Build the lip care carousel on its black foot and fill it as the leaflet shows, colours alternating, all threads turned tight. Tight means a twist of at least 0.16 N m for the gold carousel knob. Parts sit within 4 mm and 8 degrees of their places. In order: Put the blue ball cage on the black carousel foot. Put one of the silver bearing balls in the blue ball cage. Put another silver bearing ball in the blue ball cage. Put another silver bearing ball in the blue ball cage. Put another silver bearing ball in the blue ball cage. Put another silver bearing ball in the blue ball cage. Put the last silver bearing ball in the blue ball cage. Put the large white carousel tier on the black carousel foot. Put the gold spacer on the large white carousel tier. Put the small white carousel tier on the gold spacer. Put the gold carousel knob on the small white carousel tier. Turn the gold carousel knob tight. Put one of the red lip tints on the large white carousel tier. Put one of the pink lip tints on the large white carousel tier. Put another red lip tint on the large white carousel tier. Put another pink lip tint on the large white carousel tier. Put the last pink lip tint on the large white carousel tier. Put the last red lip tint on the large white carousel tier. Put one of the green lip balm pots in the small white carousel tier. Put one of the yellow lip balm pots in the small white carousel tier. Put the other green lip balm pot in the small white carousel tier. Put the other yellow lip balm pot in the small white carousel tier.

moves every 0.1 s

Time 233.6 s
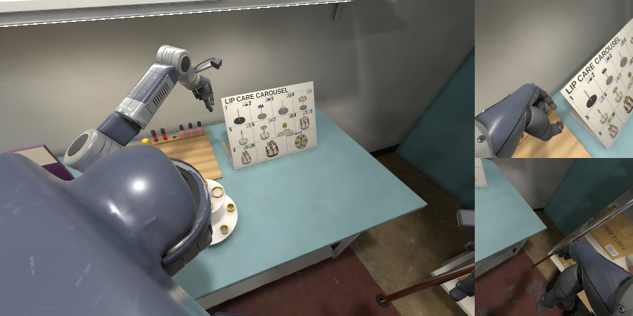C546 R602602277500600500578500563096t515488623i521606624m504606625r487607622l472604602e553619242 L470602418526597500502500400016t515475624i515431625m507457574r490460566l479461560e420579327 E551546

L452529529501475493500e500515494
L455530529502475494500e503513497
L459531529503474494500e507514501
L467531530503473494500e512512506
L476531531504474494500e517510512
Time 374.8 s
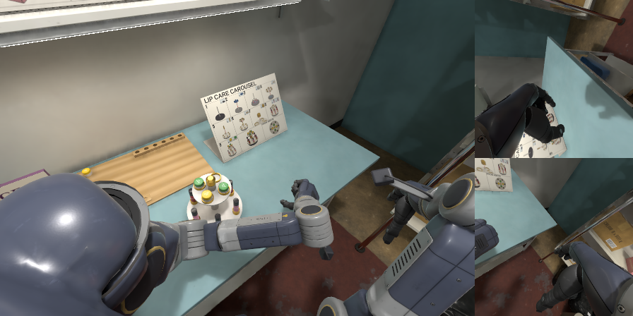C545 R583604305500600500556500583096t515488623i521606624m504606625r487607622l472604602e546619256 L539639341459572556419499441026t515481624i515425626m506456574r490459566l478461559e466626302 E534545

R499518499e500519501 L499518499e501520501
R499519499e500520501 L499520499e500520500
R500519499e500520501 L500520499e501520501
R500520499e500520500 L500520499e501520501
R500520499e500520500 L500519499e500520501
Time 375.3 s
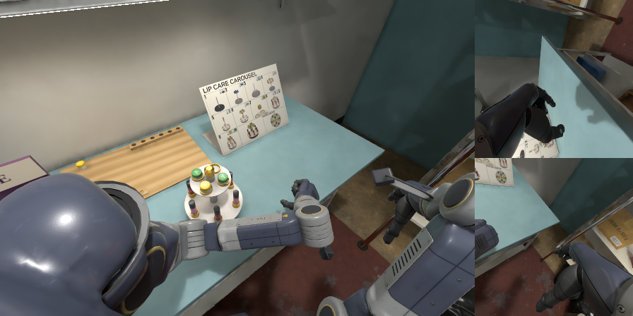C545 R583604305500600500556500583096t515488623i521606624m504606625r487607622l472604602e546619256 L539639341459572556419499441026t515481624i515425626m506456574r490459566l478461559e466626302 E534545

R499519499e501520501 L499519499e500520501
R499515499e501517504 L499515499e502519503
R500508499e501511506 L500509500e503514503
hold
L499499499
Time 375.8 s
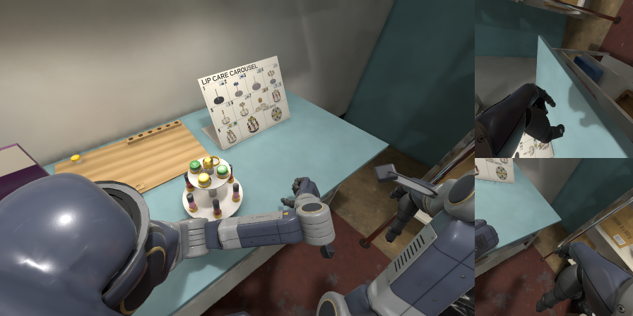C545 R583602305500600500556500583096t515488623i521606624m504606625r487607622l472604602e546618258 L539637341459572556419499441026t515481624i515425626m506456574r490459566l478461559e467627303 E534545

hold
hold
L500500499
E507500
E530499
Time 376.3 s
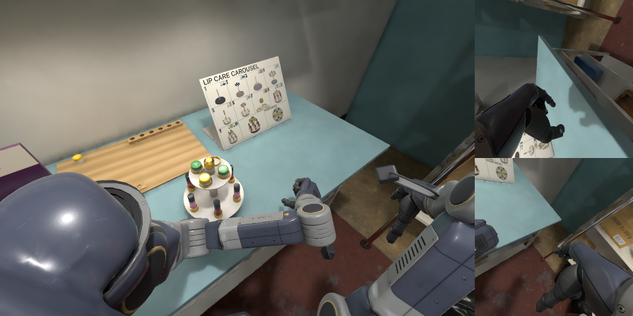C545 R584602305500600500557500582096t515488623i521606624m504606625r487607622l472604602e547619257 L540638341459572556419499442026t515481624i515425626m506456574r490459566l478461559e467627303 E534545

E561499
R499500499 E588498
E597498
E585498
E555499
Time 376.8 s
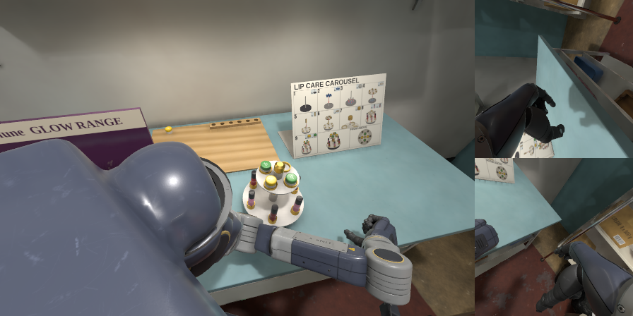C545 R607603263500600500585500553096t515488623i521606624m504606625r487607622l472604602e554619235 L581638314485572568402499479026t515481624i515425626m506456574r490459566l478461559e500627308 E558545

hold
hold
hold
hold
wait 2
L498495505500502500500
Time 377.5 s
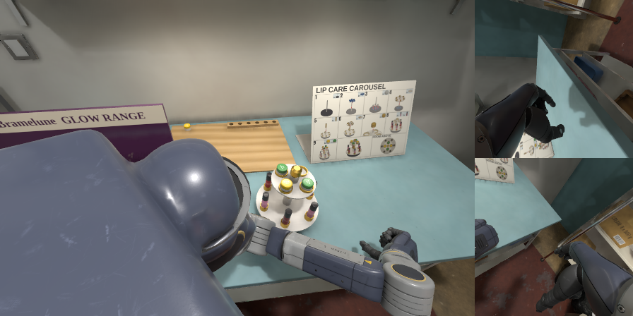C545 R609603252500600500590500544096t515488623i521606624m504606625r487607622l472604602e554619229 L589638305492572569401499489026t515481624i515425626m506456574r490459566l478461559e507627308 E563545

L496490512500505500500
L492484523499507500500
L488478533498507500500
L483473541496505500500
L480470547494501499500e486495516
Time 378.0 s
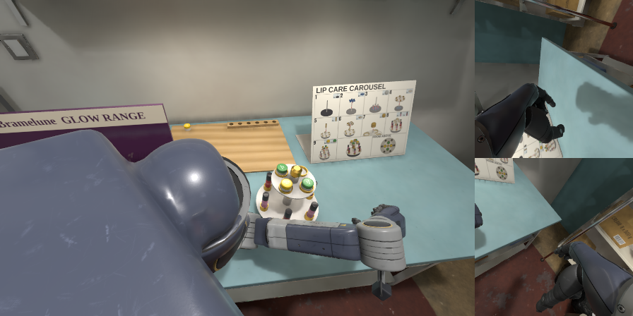C545 R609603252500600500590500544096t515488623i521606624m504606625r487607622l472604602e554619229 L584628320499575567400499500026t515481624i515425626m506456574r490459566l478461559e498628311 E563545

L477470550493495499500e492492520
L474473551492489500500e497490520
L471476551491484499500e500489519
L469478550491481498500e500488519
L468482548491478498500
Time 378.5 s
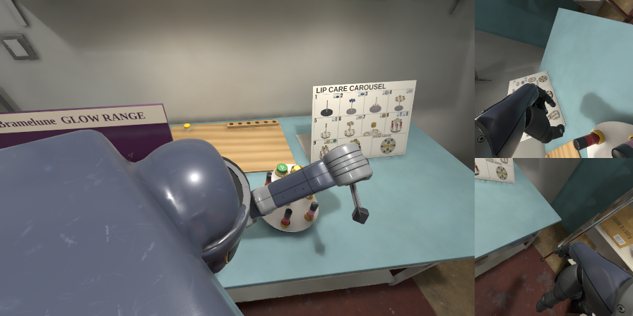C545 R609603252500600500590500544096t515488623i521606624m504606625r487607622l472604602e554619229 L569614348488584552403500478026t515481624i515425626m506456574r490459566l478461559e496623322 E563545

L467485546491476497500
L467489543491476496500
L467491540492475495500
L466493538493475495500
L465496536493475495500
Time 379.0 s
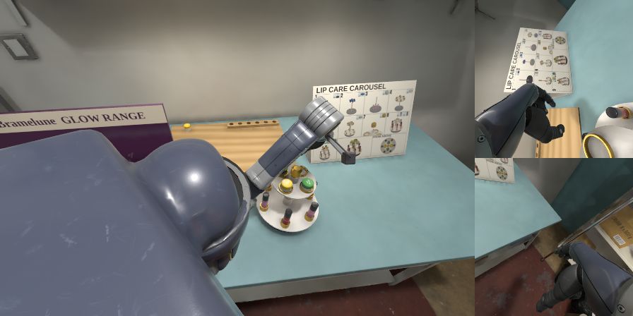C545 R609603252500600500590500544096t515488623i521606624m504606625r487607622l472604602e554619229 L553609369477592530420500440026t515481624i515425626m506456574r490459566l478461559e494619328 E563545

L465498535494475494500e492494508
L465499533496475493500
L464500532497475493500
L463502531497475493500
L462503530497474493500
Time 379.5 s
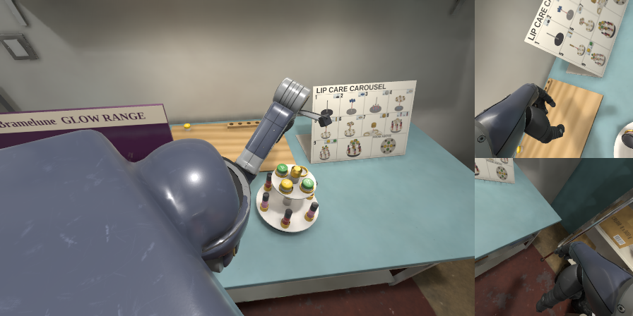C545 R609603252500600500590500544096t515488623i521606624m504606625r487607622l472604602e554619229 L531610389481598507462499408026t515481624i515425626m506456574r490459566l478461559e490617330 E563545

L462505529498475492500
L461506529499475492500
L460507528500475492500
L459508527501475492500e490499502
L458510526502474493500
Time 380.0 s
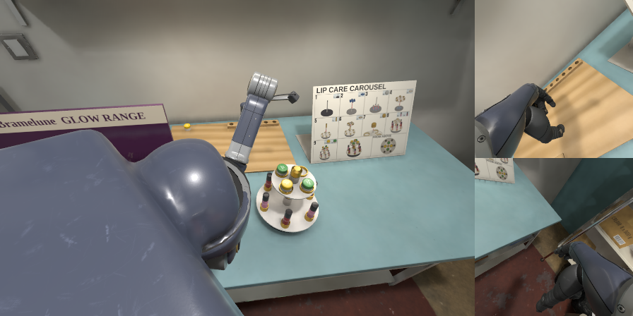C545 R609603252500600500590500544096t515488623i521606624m504606625r487607622l472604602e554619229 L512614404494600499504499400026t515481624i515425626m506456574r490459566l478461559e486617332 E563545

L457511526503474493500
L456512525503475493500
L454513525504475493500
L454514525505475493500
L453515524506475493500
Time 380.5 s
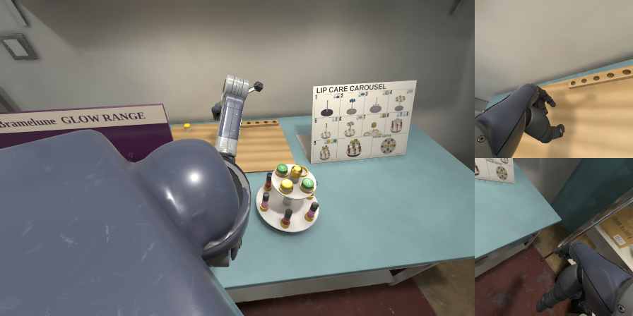C545 R609603252500600500590500544096t515488623i521606624m504606625r487607622l472604602e554619229 L486622421509599505555499417026t515481624i515425626m506456574r490459566l478461559e483616333 E563545

L452515524506475494500
L450515524507475494500e489493506
L449515524508475494500
L447513524510475495500
L448511524511476496500
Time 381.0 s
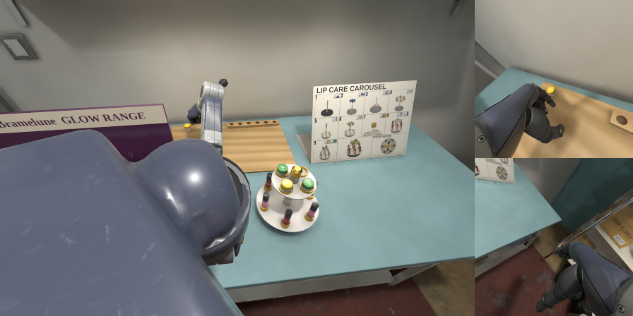C545 R610603252500600500590500544096t515488623i521606624m504606625r487607622l472604602e554619229 L458630436515596524587499451026t515481624i515425626m506456574r490459566l478461559e478611336 E563545

L451508523511478497500
L456504520511480497500
L466499515510484498500
L476497511507489499500
L486496506505494500500
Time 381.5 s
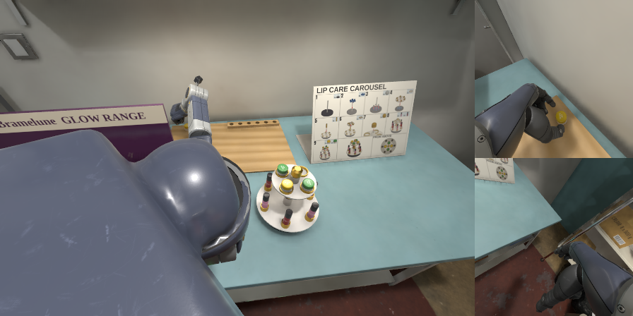C545 R610603252500600500590500544096t515488623i521606624m504606625r487607622l472604602e554619228 L438633446509590543598499481026t515481624i515425626m506456574r490459566l478461559e473602342 E563545

L494497502
L499498500501499500500
L500499499
L500499498
hold
hold
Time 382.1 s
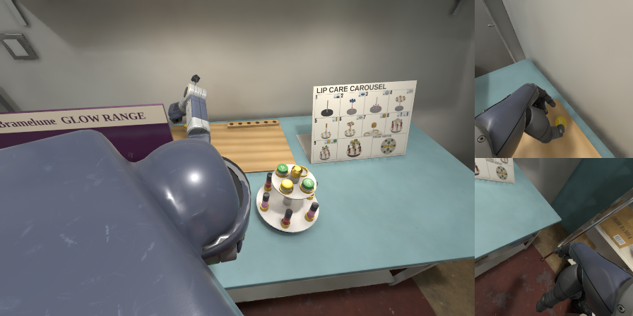C545 R610603252500600500590500544096t515488623i521606624m504606625r487607622l472604602e554619229 L435632448507588546599500485026t515481624i515425626m506456574r490459566l478461559e472602343 E563545

hold
hold
hold
L501499498
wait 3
L500504500
L501511501
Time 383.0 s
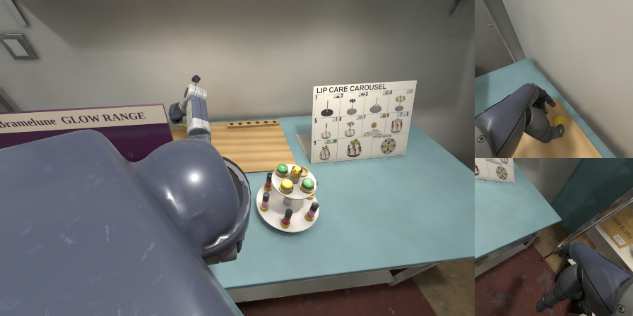C545 R610603252500600500590500544096t515488623i521606624m504606625r487607622l472604602e554619229 L436632448507588546599500485026t515481624i515425626m506456574r490459566l478461559e472602343 E563545

L502519502
L502523502
L501520501
L500514499
L499506498
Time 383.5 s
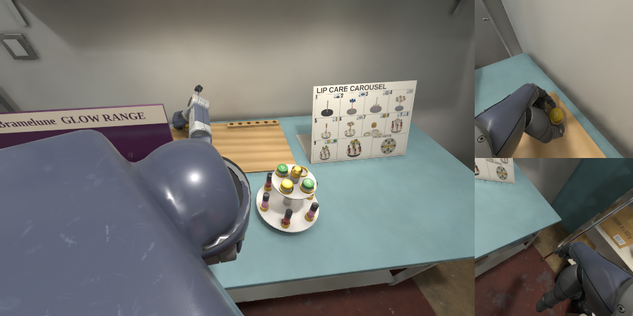C545 R610603252500600500590500544096t515488623i521606624m504606625r487607622l472604602e554619228 L437644449507588546599500485026t515481624i515425626m506456574r490459566l478461559e473602343 E563545

L499501498
hold
hold
Lt500495500i500507500
L500499498
Li500507500
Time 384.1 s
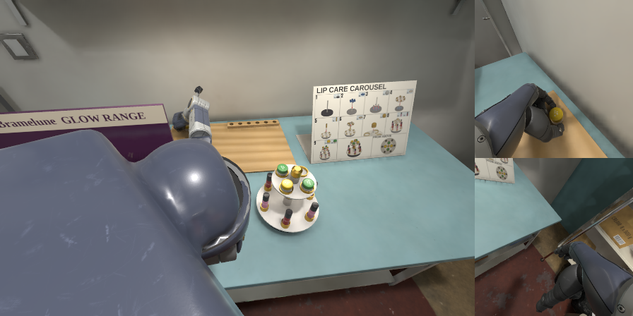C545 R610603252500600500590500544096t515488623i521606624m504606625r487607622l472604602e554619228 L437644449507588546599500485020t515478624i515429626m506456574r490459566l478461559e473602343 E563545

Lt500496500i500507499
Lt500496500i500507499
Lt500496500i500504500
Lt501496499i501505499
Lt501491498i502511497m500500497r500500497l501500498
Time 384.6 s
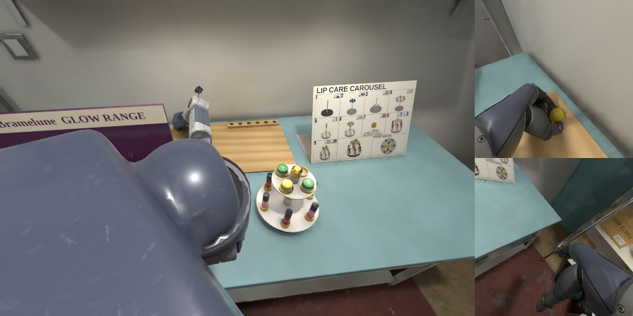C545 R610603252500600500590500544096t515488623i521606624m504606625r487607622l472604602e554619229 L437644449507588546599500485016t515476625i515433626m506456574r490459566l478461559e473602343 E563545

Lt501486496i502515495
Lm500500497r500500497l501499497
L499497499t501485496i502514496m500500497r500500497
L499493499m500500497l501500498
L500491498m500500497r500500497l500500498
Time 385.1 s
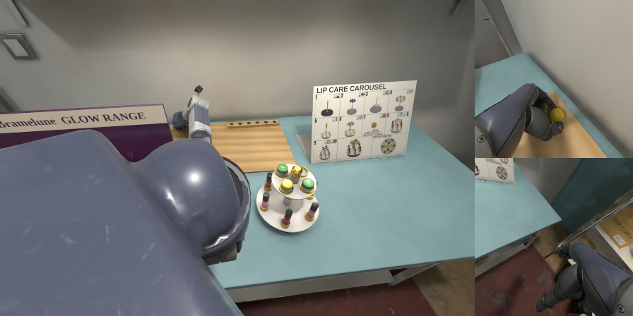C545 R610603252500600500590500544096t515488623i521606624m504606625r487607622l472604602e554619228 L436643449507588546599500485014t515475624i515435625m506456569r490459561l479460556e473602343 E563545

L500491498
L500493499m500500497r500500497l500500498
L500495499
Lm500500497r500499497l500499498
hold
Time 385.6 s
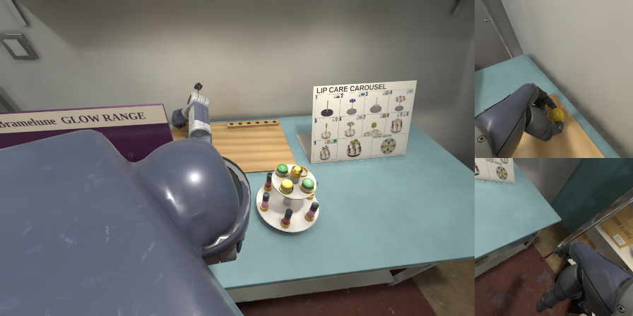C545 R610603252500600500590500544096t515488623i521606624m504606625r487607622l472604602e554619228 L437641449507588546599500485014t515475624i516435625m506456565r490459557l479460552e473601343 E563545

Lm500499498
R499498498 L499498498m500499498r499499499l500499499
R499494498e500495500 L499493498e498494500
R500488499e500489500 L499487498e498487500
R500483499e500483500 L499481499e499481501
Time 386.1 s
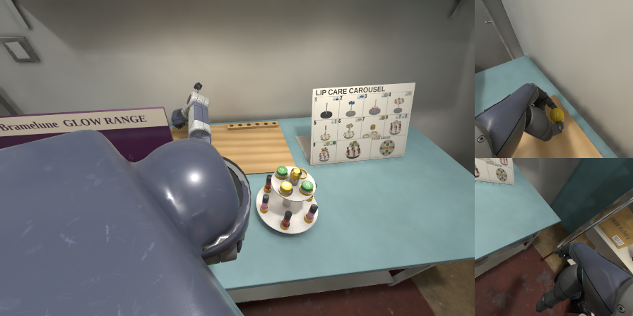C545 R610602252500600500590500544096t515488623i521606624m504606625r487607622l472604602e555620229 L436641449507588546599500485015t515475624i516435625m506455563r490458556l478458551e472602343 E563545

R500479498e501479501 L500478499e500479501
R500474498e503476503 L500473498e501478501
R499474499e502476503 L500474498e501478501
R499478499e500479501 L500477499e500478501
R499480498e500480500 L500479499e500479501
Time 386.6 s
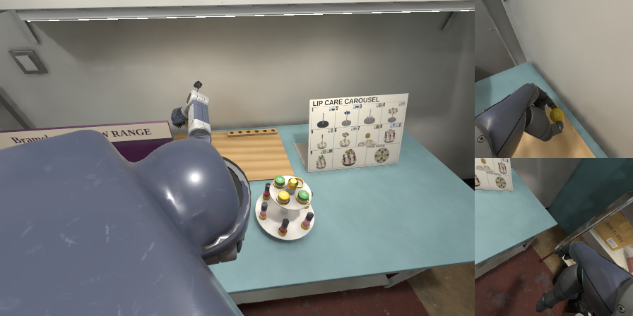C545 R610601252500600500590500544096t515488623i521606624m504606625r487607622l472604602e555618230 L437639449507588546599500485015t515475624i516435625m506455563r490458556l478458551e472601343 E563545

R500481498e499481499 L500480498e500480501
R500481498e499480500 L500479498e500479500
R499480498e500480500 L499479498e500479501
R499480499e500481500 L499480498e500479501
R500480499e500480500 L500480499e500479501
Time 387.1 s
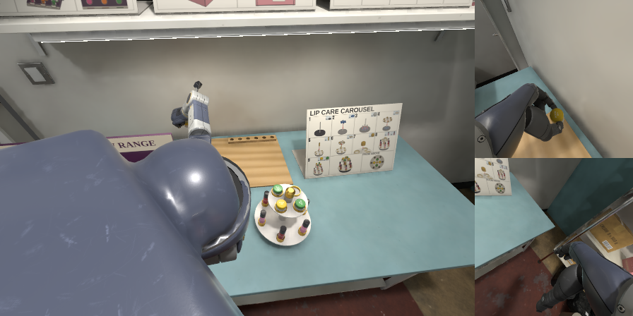C545 R610601252500600500590500544096t515488623i521606624m504606625r487607622l472604602e556618229 L436639449507588546599500485015t515475624i516435625m506455563r490458556l478458551e472601343 E563545

R500480498e499480500 L500479499e500479501
R500481498e499480500 L500479498e500479501
R499480498e499480500 L500479498e500479500
R499480498e500480500 L499479498e500479501
R499480499e500481500 L499479498e500479501
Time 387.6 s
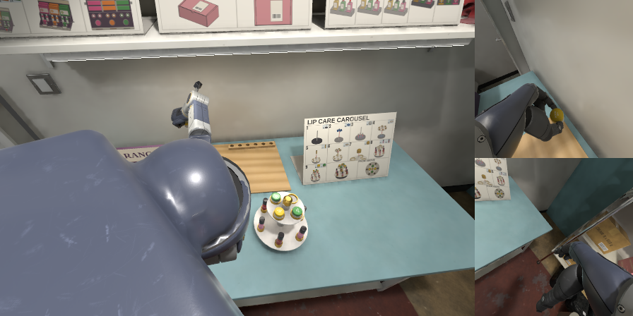C545 R610601252500600500590500544096t515488623i521606624m504606625r487607622l472604602e555618229 L437639449507588546599500485015t515475624i516435625m506455563r490458556l478458551e472601343 E563545

R499481499e500481500 L500480498e500479501
R500483498e498482499 L500482498e500479501
R500487498e496485497 L499487498e500481500
R499493499e497492497 L499492498e500488501
hold
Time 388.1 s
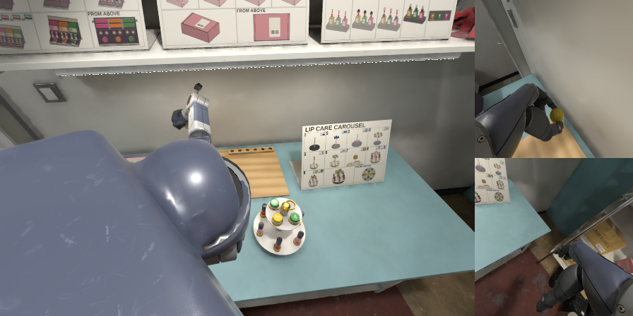C545 R610603252500600500590500544096t515488623i521606624m504606625r487607622l472604602e554619228 L436641449507588546599500485015t515475624i516435625m506455563r490458556l478458551e472602343 E563545

L500499499
R500499498
R500499498
hold
L502498495500502501500
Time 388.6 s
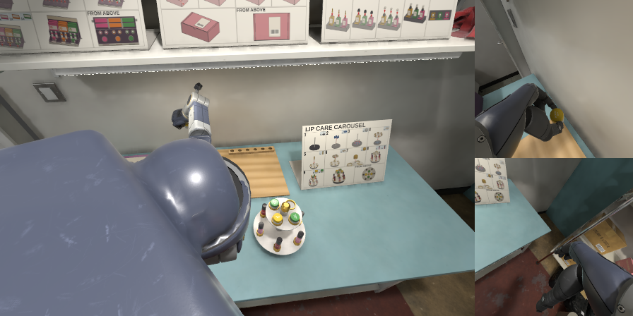C545 R610603252500600500590500544096t515488623i521606624m504606625r487607622l472604602e554619228 L437641449507588546599500485015t515475624i516435625m506455563r490458556l478458551e472601343 E563545

L506499491500506501500
L514499486500511500500
L521499479500516499500
L527499472500521500500
L531499468500525500500
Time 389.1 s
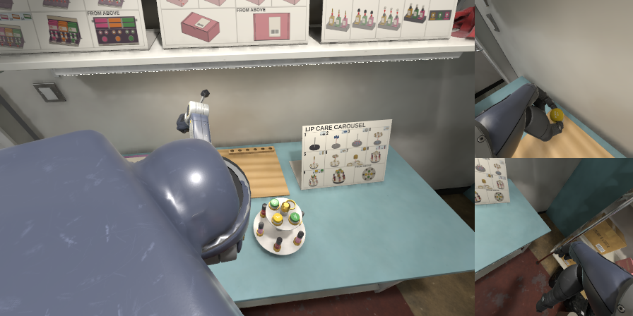C545 R610603252500600500590500544096t515488623i521606624m504606625r487607622l472604602e554619228 L446641440517589543592500462015t515475624i516435625m506455563r490458556l478458551e474616331 E563545

L534499467500528499500
L536500467500529499500
L536500467500529500500
L536500467500528500500
L537500467500528499500e497511478
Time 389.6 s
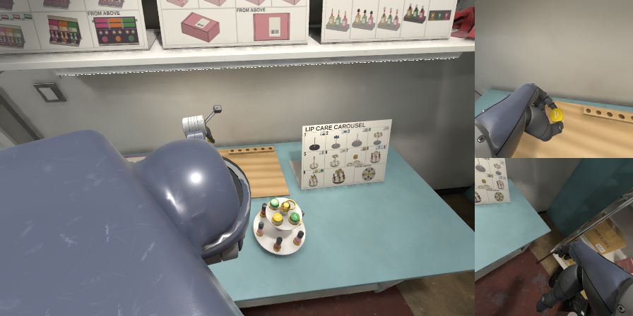C545 R610603252500600500590500544096t515488623i521606624m504606625r487607622l472604602e554619228 L469642420538589526556501417015t515475624i516435625m506455563r490458556l478458551e476628315 E563545

L537500466499529499500
L537500466499529499500
L537500467500529499500
L538500468500529499500
L538500468499529500500
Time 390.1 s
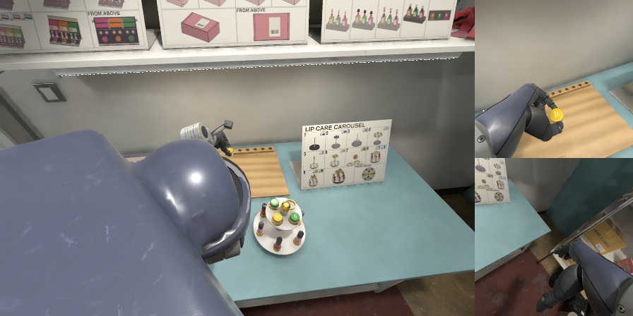C545 R610603252500600500590500544096t515488623i521606624m504606625r487607622l472604602e554619229 L490642402546589503505500400015t515475624i516435625m506455563r490458556l478458551e476632306 E563545

L538500467499529500500
L538500467499529499500
L539500467499529499500
L539500467499528499500
L539500467499528500500
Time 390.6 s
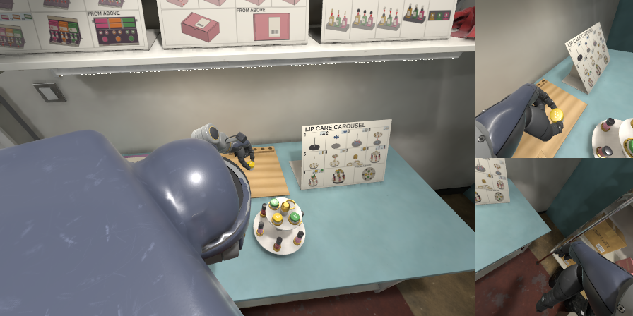C545 R610603252500600500590500544096t515488623i521606624m504606625r487607622l472604602e554619229 L511643383541589478453499412015t515475624i516435625m506455563r490458556l478458551e477633304 E563545

L539500467500529500500e499499504
L538500467500528499500
L538500466499528499500
L538501466499528500500t503486497r500499499
L536503466500528500500
